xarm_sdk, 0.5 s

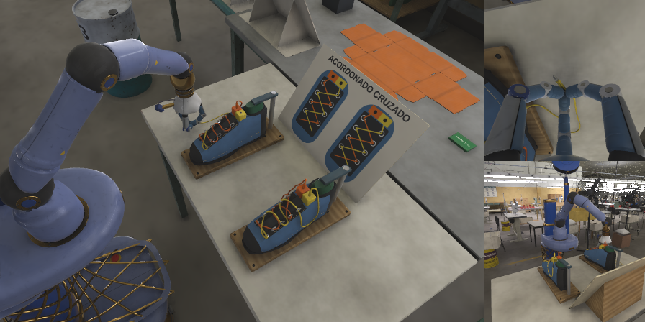R 529 157 32, 0 -1 -100, 62 78 0, 1, tips 0 -10 132, 10 5 132, -4 2 133. Base. Camera 282 -612 856, 31 53 -79, 86 -51 0
arm.set_servo_cartesian([529.1, 156.7, 32.4, -179.8, 0.2, 141.7])
arm.set_gripper_position(6)
arm.move_thumb(0.0, -10.1, 132.3)
arm.move_index(9.9, 5.4, 132.2)
arm.move_middle(-3.7, 1.8, 132.5)
base.move(0.0, 0.0, 0.0)

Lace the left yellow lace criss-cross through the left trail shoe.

arm.set_servo_cartesian([531.0, 144.6, 84.1, -184.3, 4.3, 157.0])
arm.set_gripper_position(0)
arm.move_thumb(0.0, -7.1, 130.1)
arm.move_index(4.8, 3.3, 129.0)
arm.move_middle(1.3, -0.2, 129.5)
base.move(0.1, -0.1, 0.0)
